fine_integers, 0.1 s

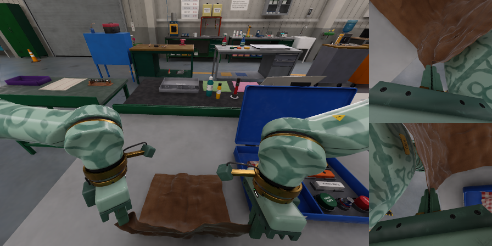R 239 -138 225, -28 4 -96, 96 2 -28, 2. L 239 152 234, -29 -6 -96, -78 -57 27, 2. Base. Head 4 38. Camera 146 7 582, 78 6 -62, 7 -100 0
23870,-13778,22549,-20371,-20655,2524,194,23904,15229,23372,26085,-13466,-3441,191,0,0,0,734,6674

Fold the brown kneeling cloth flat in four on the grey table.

25172,-13751,18469,-20393,-20686,2385,0,25228,15303,19306,26155,-13497,-3307,0,-2,-1,-1,729,6692
